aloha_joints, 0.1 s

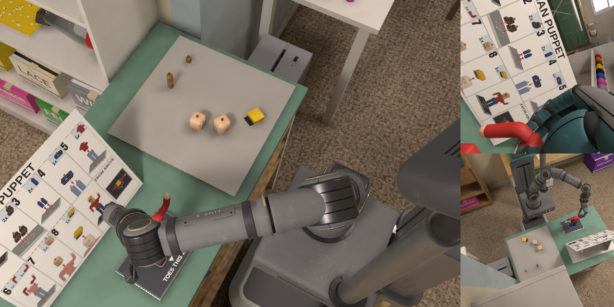R joints -89 27 -50 82 -21 66 47, 430 285 269, -1 -35 -94, 100 -4 1, 17, tips 12 24 105, 18 52 106, 4 54 106. Torso joints 568. Base. Camera 124 475 1198, 18 -41 -89, -88 -47 3
[-1.550, 0.478, -0.873, 1.435, -0.359, 1.158, 0.813, 0.21, 0.012, 0.024, 0.105, 0.018, 0.052, 0.106, 0.004, 0.054, 0.106, 0.568, 0.000, 0.000, 0.000]

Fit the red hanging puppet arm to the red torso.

[-1.594, 0.545, -0.837, 1.458, -0.338, 1.143, 0.921, 0.02, 0.012, 0.028, 0.103, 0.018, 0.051, 0.105, 0.004, 0.052, 0.105, 0.568, 0.000, 0.000, 0.000]
